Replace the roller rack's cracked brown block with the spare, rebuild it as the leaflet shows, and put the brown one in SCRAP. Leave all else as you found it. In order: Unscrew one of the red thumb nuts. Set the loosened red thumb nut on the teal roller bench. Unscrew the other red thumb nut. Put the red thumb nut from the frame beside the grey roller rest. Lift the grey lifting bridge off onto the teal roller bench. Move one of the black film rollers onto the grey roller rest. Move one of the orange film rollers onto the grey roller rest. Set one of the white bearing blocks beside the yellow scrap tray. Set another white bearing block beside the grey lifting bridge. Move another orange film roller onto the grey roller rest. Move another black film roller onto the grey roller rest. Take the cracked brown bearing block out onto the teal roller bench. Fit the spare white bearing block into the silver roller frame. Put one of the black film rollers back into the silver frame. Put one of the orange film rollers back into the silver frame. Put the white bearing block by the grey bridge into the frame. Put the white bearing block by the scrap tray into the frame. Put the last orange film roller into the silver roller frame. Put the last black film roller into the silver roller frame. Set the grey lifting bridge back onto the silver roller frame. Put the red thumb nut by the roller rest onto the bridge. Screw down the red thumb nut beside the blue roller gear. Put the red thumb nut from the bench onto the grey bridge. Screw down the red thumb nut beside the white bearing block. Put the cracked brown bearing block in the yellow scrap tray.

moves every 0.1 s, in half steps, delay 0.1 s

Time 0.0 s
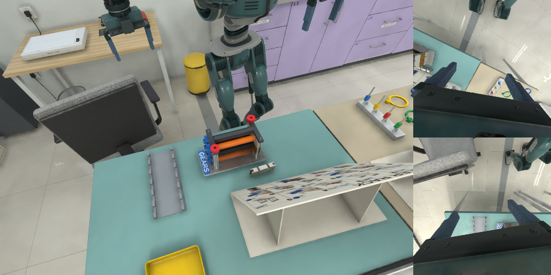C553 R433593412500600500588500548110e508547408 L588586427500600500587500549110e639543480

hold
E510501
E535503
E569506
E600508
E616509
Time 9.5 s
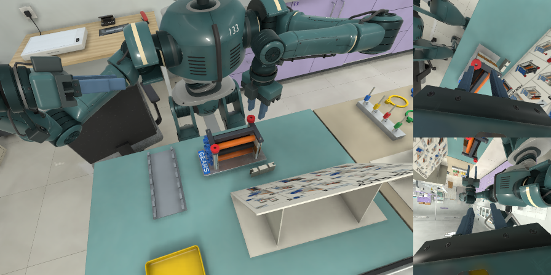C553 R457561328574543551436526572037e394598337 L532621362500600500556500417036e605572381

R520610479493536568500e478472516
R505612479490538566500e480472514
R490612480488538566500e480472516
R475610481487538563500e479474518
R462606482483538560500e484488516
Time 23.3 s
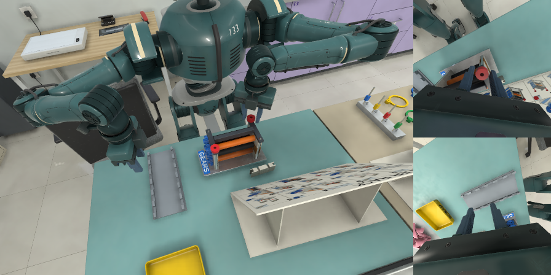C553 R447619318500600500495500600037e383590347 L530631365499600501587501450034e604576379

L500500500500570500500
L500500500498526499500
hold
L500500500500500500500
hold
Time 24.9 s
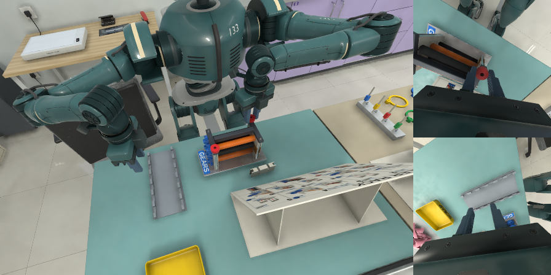C553 R447619318500600500495500600037e383589347 L530631365500600500581500559026e603571379

L500500500500380500500
L500500500500380500500e499480504
L500500500500378500500
L500500500500380500500
L500500500500380500500e498480506
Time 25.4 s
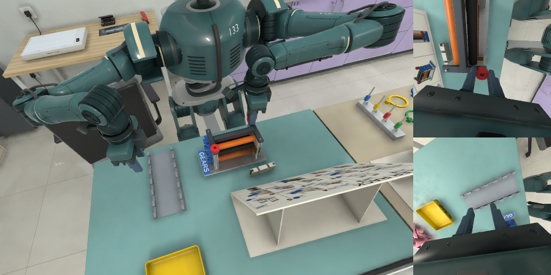C553 R447619318500600500495500600037e383589347 L530631365500600501482499598026e603567380

L500500500500378500500
L500500500500378500500
L500500500500380500500e494476504
L500500500500380500500
L500500500500380500500
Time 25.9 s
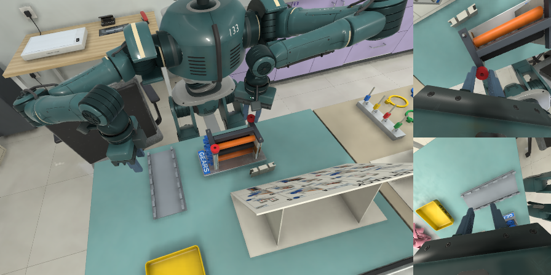C553 R447619318500600500495500600037e383589347 L530631365500600501404499527026e602561382

L500500500500380500500
L500500500500380500500e489472507
L500500500500378500500
L500500500500388500508
L500500500500430500500
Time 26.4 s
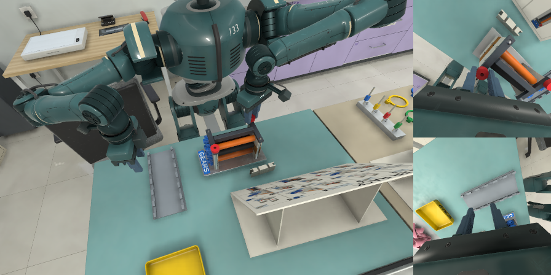C553 R447619318500600500495500600037e383589347 L530631365500600500433500425026e600555383

L500500500500474500500
hold
L500500500500500500500
hold
hold
L500500500500550500500
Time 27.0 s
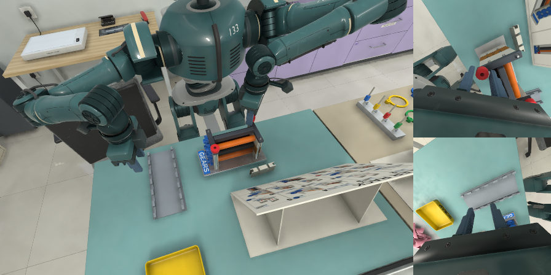C553 R447619318500600500495500600037e383589347 L530631365500600500460500408034e599553384

L500500500500600500500
L500500500500618500500e506522494
L500500500500620500500
L500500500500622500500
L500500500500622500500
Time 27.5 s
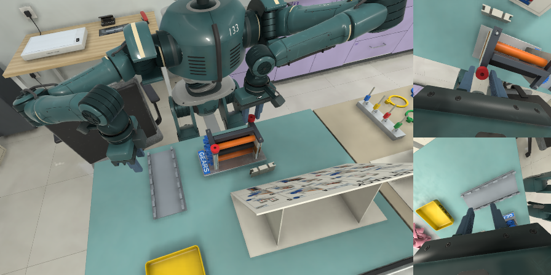C553 R447619318500600500495500600037e383589347 L530631365500600501403500476034e601558382

L500500500500620500500e504518495
L500500500500620500500
L500500500500620500500
L500502500500620500500
L500500500500620500500e503516497
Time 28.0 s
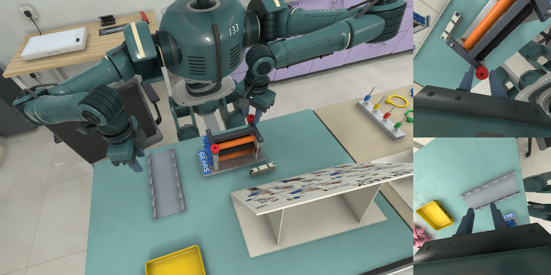C553 R447619318500600500495500600037e383589347 L530631365500600501435499576034e602564381

L500500500500620500500
L500500500500620500500
L500500500500622500500e503516497
L500500500500622500500
L500500500500620500500
